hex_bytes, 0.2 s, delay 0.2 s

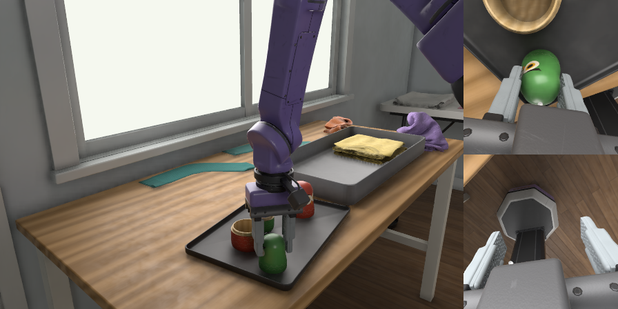R 560 127 790, 0 100 0, 94 0 34, 94. L 69 370 601, 0 100 0, 99 0 17, 46. Base. Camera 418, -1 30 95, 100 2 0

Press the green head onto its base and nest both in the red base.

8008008008008008000008018007A7800800800A2A800800800
